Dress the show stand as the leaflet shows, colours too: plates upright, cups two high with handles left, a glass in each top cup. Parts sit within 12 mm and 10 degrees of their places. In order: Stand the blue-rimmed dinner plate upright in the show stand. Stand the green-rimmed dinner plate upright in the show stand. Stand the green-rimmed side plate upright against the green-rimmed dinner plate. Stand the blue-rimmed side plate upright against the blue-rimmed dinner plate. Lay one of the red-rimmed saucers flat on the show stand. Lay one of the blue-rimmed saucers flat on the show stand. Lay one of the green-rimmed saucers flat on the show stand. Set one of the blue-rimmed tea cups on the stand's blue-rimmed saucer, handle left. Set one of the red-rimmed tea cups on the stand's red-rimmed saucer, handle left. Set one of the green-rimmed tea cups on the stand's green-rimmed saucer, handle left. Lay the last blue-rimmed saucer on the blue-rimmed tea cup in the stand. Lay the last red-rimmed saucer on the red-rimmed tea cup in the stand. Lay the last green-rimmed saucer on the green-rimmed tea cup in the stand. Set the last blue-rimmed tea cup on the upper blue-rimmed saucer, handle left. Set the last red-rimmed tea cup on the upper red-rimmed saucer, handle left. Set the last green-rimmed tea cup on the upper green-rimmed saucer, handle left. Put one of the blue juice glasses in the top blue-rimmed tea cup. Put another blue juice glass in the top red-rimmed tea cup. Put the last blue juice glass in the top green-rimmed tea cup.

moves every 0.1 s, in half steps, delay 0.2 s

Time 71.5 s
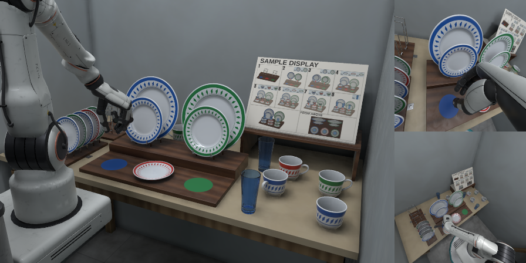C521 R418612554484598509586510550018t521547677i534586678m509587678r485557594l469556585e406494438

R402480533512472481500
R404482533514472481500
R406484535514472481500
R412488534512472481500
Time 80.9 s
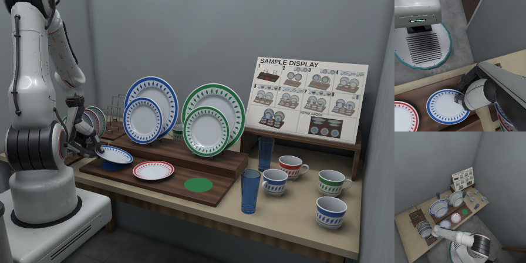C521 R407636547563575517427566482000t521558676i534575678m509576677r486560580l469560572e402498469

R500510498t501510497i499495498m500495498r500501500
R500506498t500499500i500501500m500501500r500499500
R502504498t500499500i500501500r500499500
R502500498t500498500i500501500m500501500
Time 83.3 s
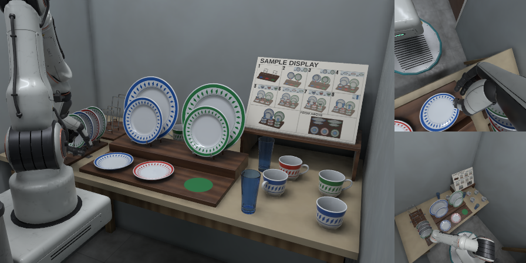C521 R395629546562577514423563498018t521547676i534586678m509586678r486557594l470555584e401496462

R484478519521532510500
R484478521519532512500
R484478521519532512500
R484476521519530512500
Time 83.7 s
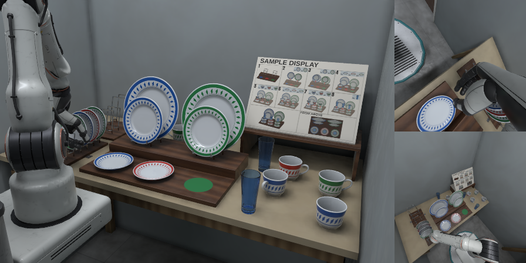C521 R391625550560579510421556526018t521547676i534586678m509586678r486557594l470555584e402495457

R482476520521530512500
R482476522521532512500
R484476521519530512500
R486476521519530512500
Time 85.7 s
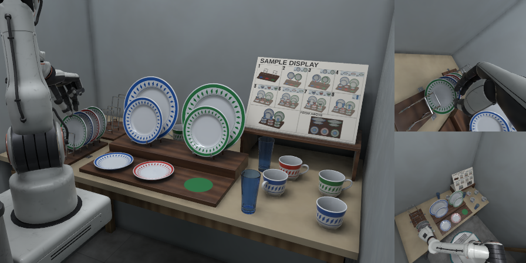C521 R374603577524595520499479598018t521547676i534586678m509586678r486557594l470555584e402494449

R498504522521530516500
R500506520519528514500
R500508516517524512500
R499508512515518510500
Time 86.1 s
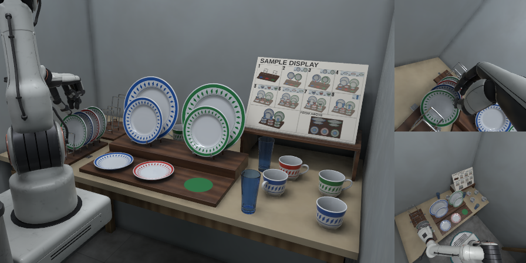C521 R373603582518594529524467591018t521547676i534586678m509586678r486557594l470555584e399495454

R499504506509512507500
R502502502506508505500
hold
hold
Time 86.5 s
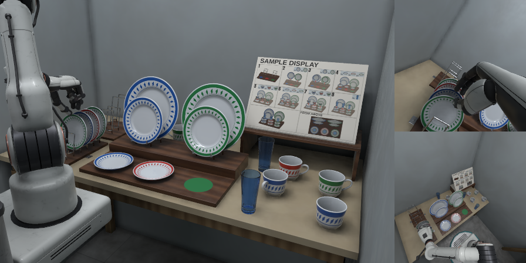C521 R372604585516592535537461584018t521547676i534586678m509586678r486557594l470555584e396496459

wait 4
R502500496
hold
hold
R502504498498500500500
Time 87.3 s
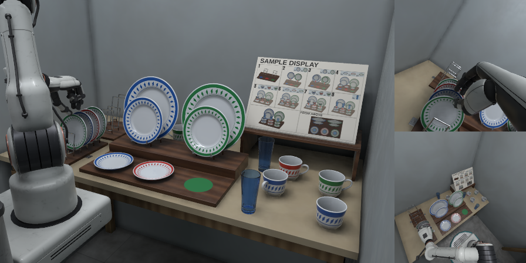C521 R372605585516592536538461584018t521547676i534586678m509586678r486557594l470555584e395496460

R502512498
R502522498
R504530498498500500500
R504530500
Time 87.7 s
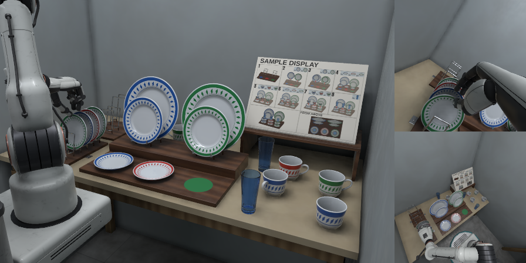C521 R373606585516592535538461584018t521547676i534586678m509586678r486557594l470555584e395496460

R502526500t500502500i500496500m500498500
R502518500t500505500i500494500m500496500
R502510500i500494499m500496500
Rt500504500i499494499m500496500
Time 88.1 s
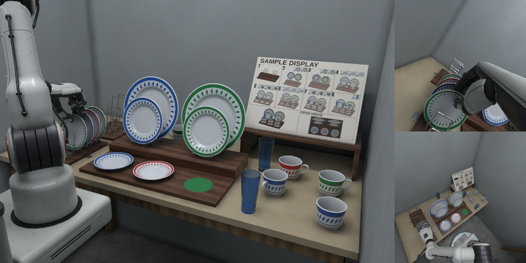C521 R373613585516593534538462584017t521547676i534585678m509586678r486557594l470555584e393498464

Rt500504500i499499500m500496500
Rt500504500m500496500
Rt500504500m500496500
Rt500504500m500495500
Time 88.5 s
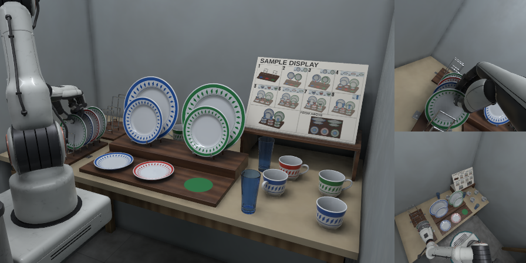C521 R373614585516593534538462584006t521553676i533579678m509581678r486557594l470555584e393498465

Rt500504500m500501500
Rt501506498i500496499m500497498
Rt502520492i498489496m499489494r500501497l500501497
Rt504533485i497483493m499482491r500500496l501500496
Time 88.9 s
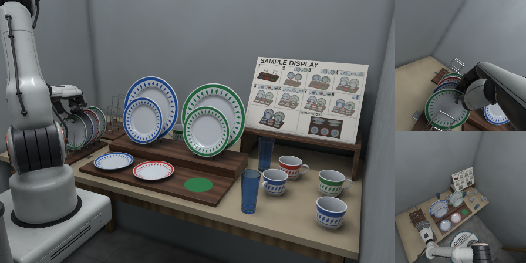C521 R373614585516593534538462584002t521556677i533580678m509578679r486557594l470555584e393498465

Rt505536483i496483493m499482490r500500496l501501496
Ri496483493m499482490r499500496l501501496
Rr499500496
Rr500501496l500501497
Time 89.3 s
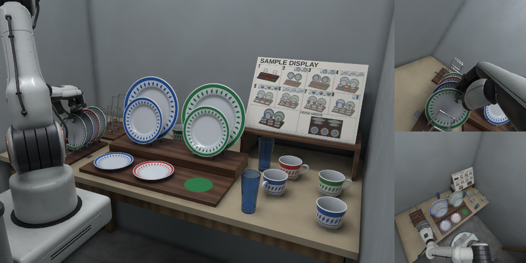C521 R373614585516593534538462584000t522559676i533577677m510577677r486557590l470556581e393498465

R500496500r500501496l500501497
hold
Rr500501496l500501497
hold
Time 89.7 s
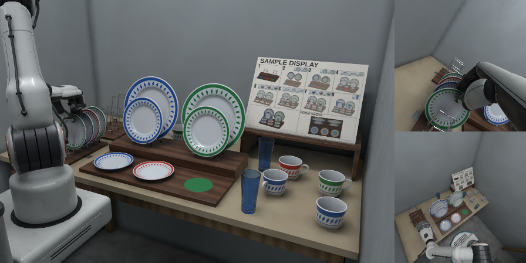C521 R373614585516593534538462584000t522559676i532577677m512577677r486558585l470558576e393498465

hold
R502494498t503535484r499502498l500501498
R504490498498500500500
R506482501492500503500
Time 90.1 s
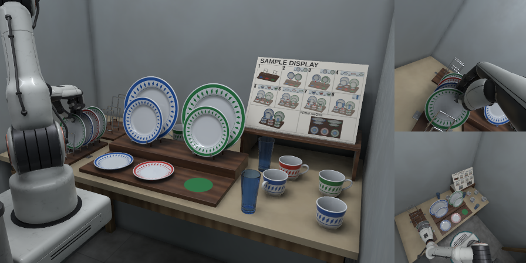C521 R373614585516593534538462584000t522559676i532577677m512577677r486558581l469559573e393498465

R506472505487500507500
R507458507483500510500
R507444509481500510500
R509432513485500509500
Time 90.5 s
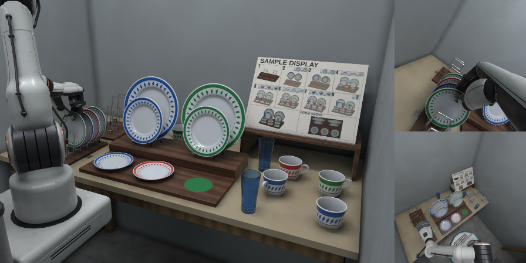C521 R374611586514595529539468586000t522559676i532578677m511577677r486560579l469560572e394497463

R509426513491500505500
R515432508496504504500
R522444500499510506500
R535464489501520512500
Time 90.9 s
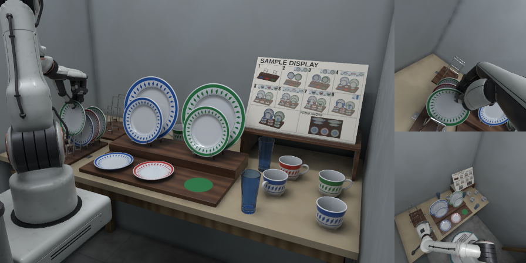C521 R375598588508598519541480589000t522559676i532578677m511576677r486560579l469560572e398496459

R546482478500528516500
R557496469500532516500
R564502464500534516500
R568506458500534518500
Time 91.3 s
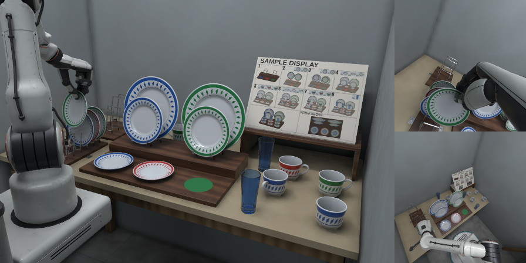C521 R381590586502598517554484583000t522559676i532577677m511576677r486560579l469560572e401495454

R573508457500534518500t503535483i498483493m496482490r500502500
R575512455500534516500
R573514453500534516500
R573516451500534516500i497485493
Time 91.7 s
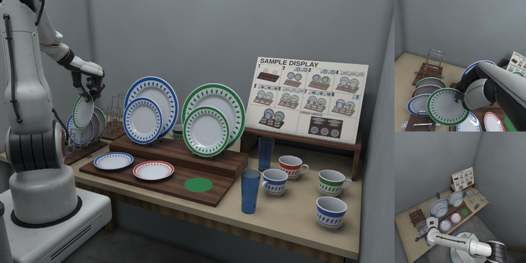C521 R395591578493598519575492566000t522559676i533577677m511576677r486560579l469560572e404494447

R575518451498534516500
R575520449498534516500
R573522449500534516500
R573522447500536516500
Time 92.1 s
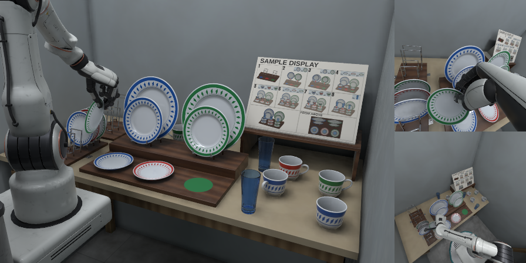C521 R410595569485596522589503545000t523559676i534577677m511576677r486562580l469560572e406494440

R573522447498536516500
R573522447498534516500
R573522449500534516500
R573522449501534514500
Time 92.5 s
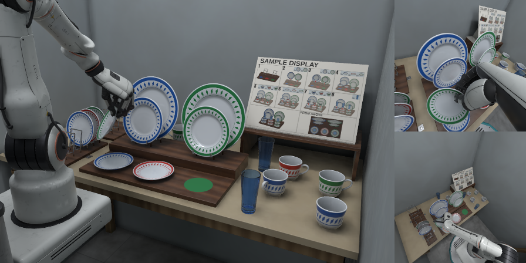C521 R426600558479594528597516521000t523559676i535577677m511576677r486562580l469560572e406494433

R571522447501536514500
R572522445501536514500
R572524445501536514500
R571524447499534514500
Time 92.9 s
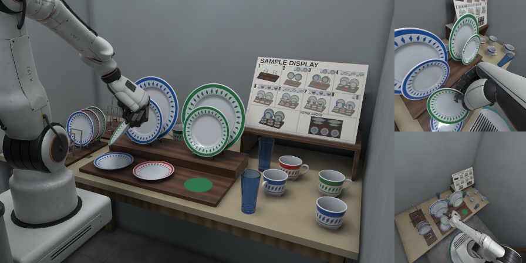C521 R441605547475590535596528496000t523559676i535577677m511576677r486562580l469560572e403494430

R570524446498534516500
R570524446501536514500
R570524446501536514500
R570522446501536514500i496486494
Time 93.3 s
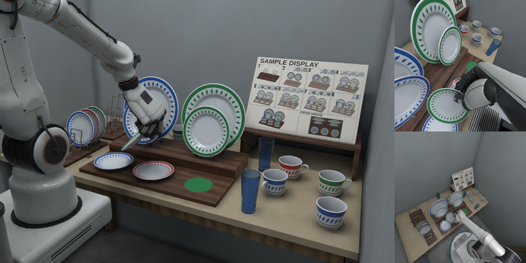C521 R456610536474587542587540472000t523559676i535577677m511576677r486562580l469560572e401494431

R568522446501534514500
R566524446501536514500
R566526446501536514500
R566526446501536514500
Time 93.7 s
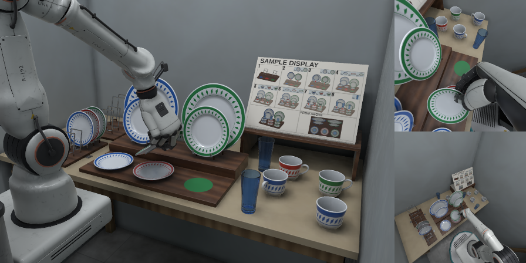C521 R471615525476583550572550452000t523559676i534577677m511576677r486562580l469560572e402494436

R563524448501536514500
R561524450501536514500
R559526449501536514500
R557526453501536512500
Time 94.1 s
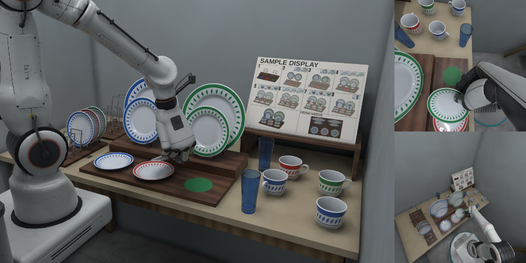C521 R485620514481580557550558436000t523559676i534577677m511576677r486562580l469560572e408494443

R550526459501534512500
R542526464501532512500
R533524471501530512500
R522518480501522508500
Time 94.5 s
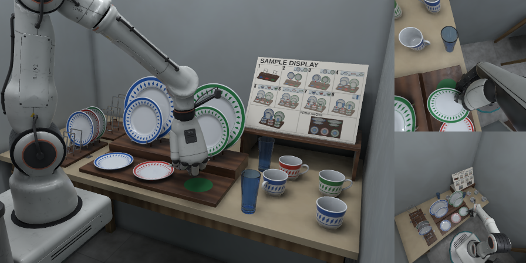C521 R498626504488577563525564427000t523559676i534577677m511576677r486562580l469560572e418495447

R511510489500512504500
R505504494
R500500498500502500500
hold
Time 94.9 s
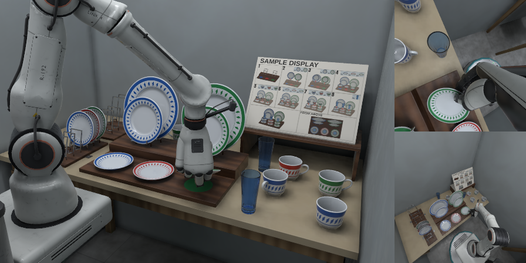C521 R504630500493576565508565425000t523559676i534577677m511576677r486562580l469560572e425496449

hold
hold
hold
hold
R498498502
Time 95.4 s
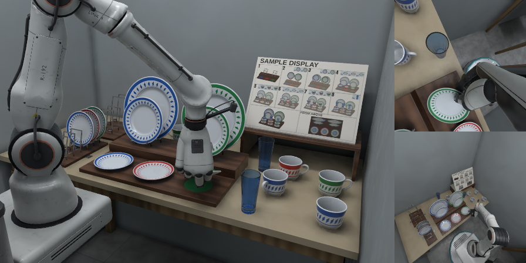C521 R504631500494576565507565424000t523559676i534577677m511576677r486562580l469560572e426496449

hold
R498500500
hold
hold
R500508500500498498500
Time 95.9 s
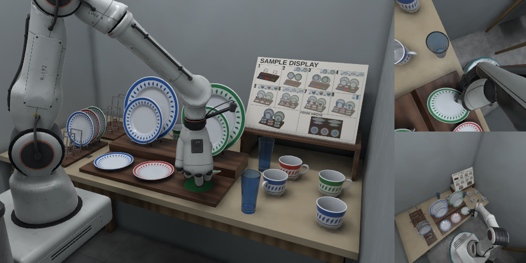C521 R504631500494576565507565424000t523559676i534577677m511576677r486562580l469560572e426496449

R498518500502496496500
R498530500503496494500
R498534500503494494500
R498528500500496496500
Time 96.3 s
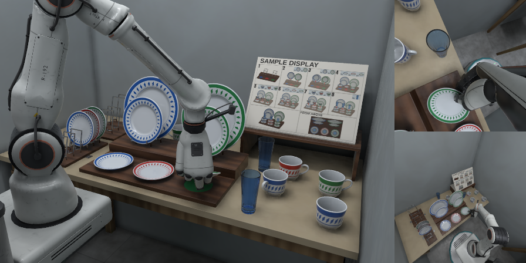C521 R504634500494575565510566425000t523559676i534577677m511576677r486562580l469560572e426497450

R498520498t502527488i498489496m497486493
R498514498t500509497i499496499m499495498
R500508500t500499500i499500500m501500500
Rt500498500i500501499m501501499
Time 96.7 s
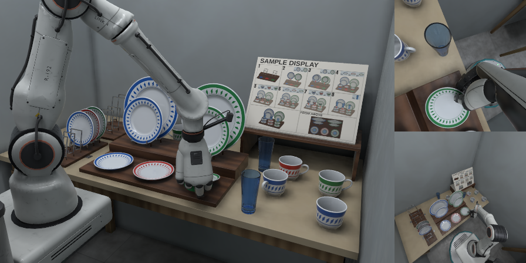C521 R503640500494575565513566426000t523559676i534578677m510577677r486562580l469560572e429497451

Rt500498500i500501499m500501499
Rt500498500i500502500m500502500
Rt500494500i500505500m500505500r500499502l500499502
Rt499494500i500506500m499505500r500500505
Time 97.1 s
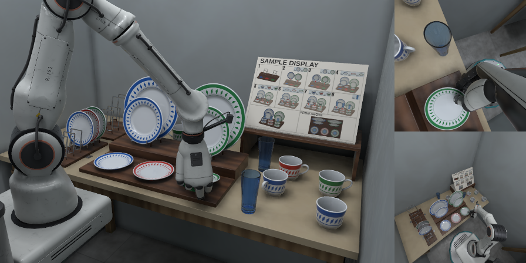C521 R504640500494575565513566426003t523556676i534580677m511579677r486562580l469560572e430498452

Ri500504500m498503500r500499506l501497507
Rr500495506l501498504
Rt499499501i500500501m499500501r500496506l501498507
Rr500498506l501499506
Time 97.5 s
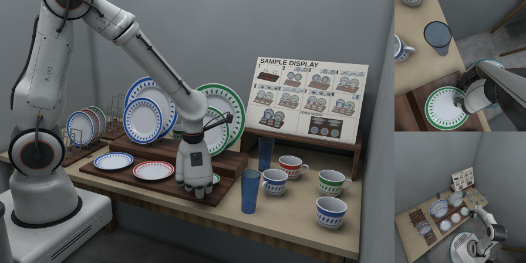C521 R504640500494575565513565426014t522550676i534586677m510584677r486560585l469557577e430498452

R499498494m499499500r500501505l501499506
R499498488r500500503l501500503
R500498478
R503494470
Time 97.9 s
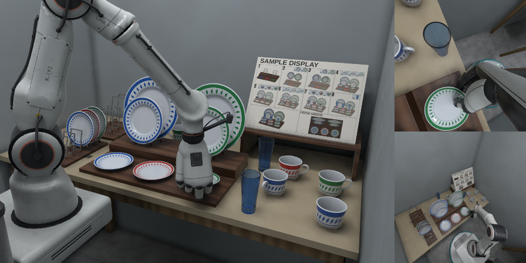C521 R504640499494576565513565426015t521549677i534586678m509585678r486557593l470555584e430498451

R503484466500500498500
R501472466
R507454471498498500500i499499500
R518436476494496501500t500498500i499500500m501502500
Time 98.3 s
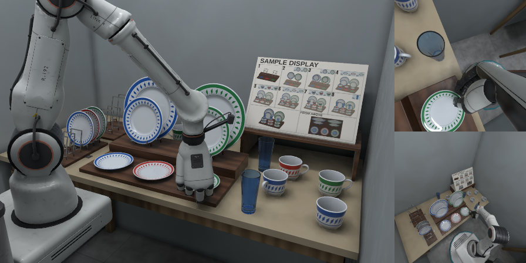C521 R504638493495575566514566426015t521549677i534586678m508584678r486557593l470556585e428497449

R534424479490492503500t500492500i500506500m501508500
R550418479488490503500t500487500i500512500m500513500
R566420478486490503500t500484500i500516500m500516500
R579426477484490500500t500483500i500517500m500516500
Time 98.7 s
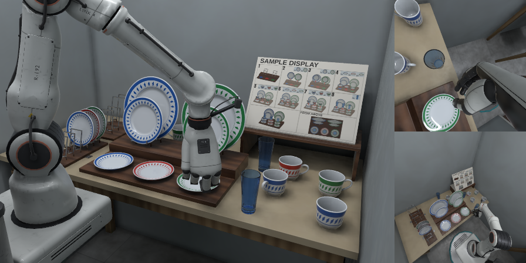C521 R509624487491578562516562423024t521544677i534590678m509589678r486557593l470556585e422495446

R589440476482488498500t500483500i500517500m500517500
R593454475482488498500t500482500i500517500m500517500
R599472475480490496500t501482500i500517500m500517500
R605486476480492494500t501486500i500512500m500513500
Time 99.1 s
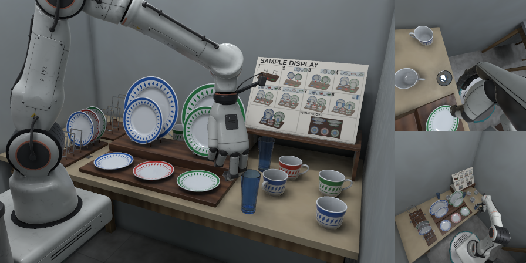C521 R526610481487585551522552418068t521523677i534612678m509611678r486557593l470556585e429497447

R607500476478492494500
R609510476478494494500
R607516478478494494500
R605520478477496492500
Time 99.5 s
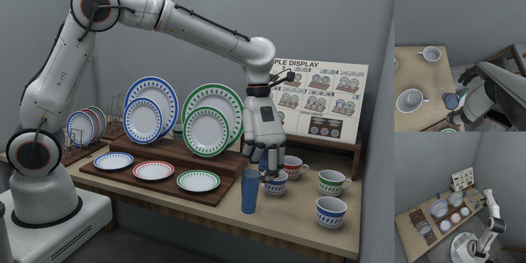C521 R549608475486592536529539413099t522506677i534626678m509627678r486557593l470556585e445504452

R603526478477496490500
R600532482477498490500
R598540483479500488500
R594548485479500486500
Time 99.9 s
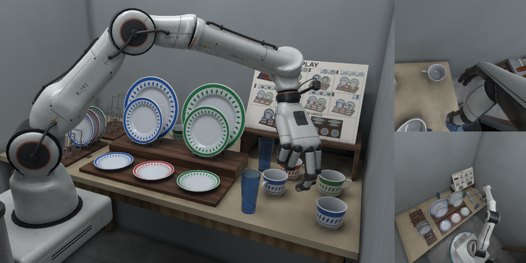C521 R571613469488597520533523409100t522505677i534627678m509627678r486557593l470556585e464517457

R586552486481500484500
R575550491483500484500
R555538495487500489500
R532526499491500493500
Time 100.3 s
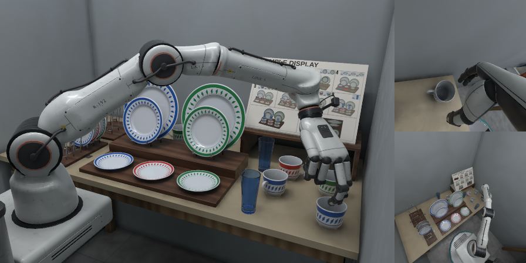C521 R591624465496600506535507406100t522505677i534627678m509627678r486557593l470556585e478535461

R514510501497500494500
R504502500
hold
hold
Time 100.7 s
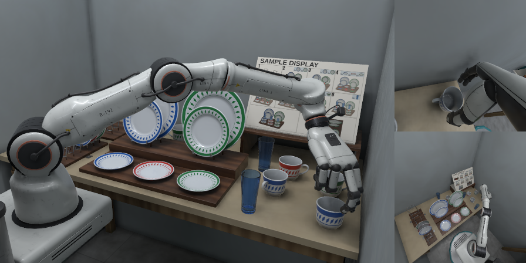C521 R598629465500600500535500406100t522505677i534627678m509627678r486557593l470556585e484546464

R498504504
R497512506
R497522506498498500500
R497528506
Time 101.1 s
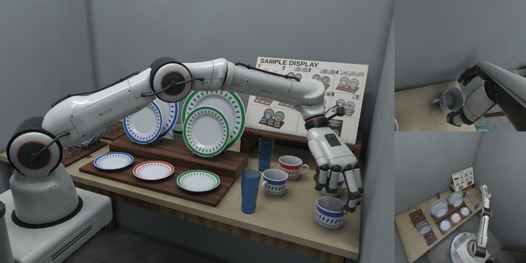C521 R598630465500600500535500406100t522505677i534627678m509627678r486557593l470556585e484546464

R498532504
R498528500i500499500m500497500
R498518498t500506500i500493500m500492500
R498508500t500510500i500489500m500488500
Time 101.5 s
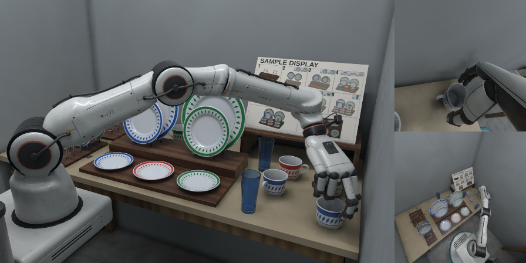C521 R598636466500600499535499407100t522505677i534627678m509627678r486557593l470556585e484549465

R498502500t500509500i500489500m500488500
Rt499509500i500489500m500488500
Rt499509500i500495500m500501500
Rt500497500i500495500
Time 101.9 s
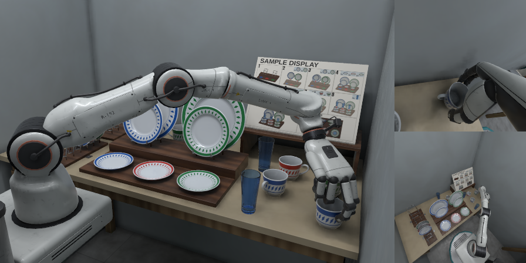C521 R598638466500600499535499406078t522515677i534615678m509614678r486557593l470556585e485550465

Rt501500499i500498499m500496499
Rt501506499i499495499m500491499r500501497l500500497
Rt501515498i499494499m500490498r500500496l501500496
Rt501515499r500500496
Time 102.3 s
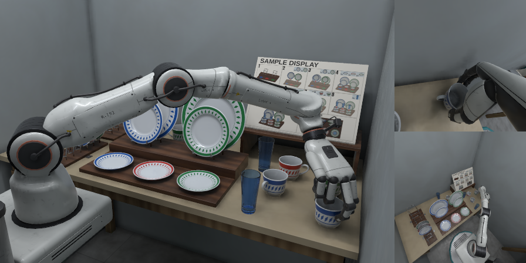C521 R598638466500600500535500406075t521515677i534610678m509612678r486557593l470556585e485550465

Rt500516499i500492500m500491499r500500496l501501496
Ri500491499r500500496
Rr500501496l500501497
Rt501516499i499492499r500501496l500501497
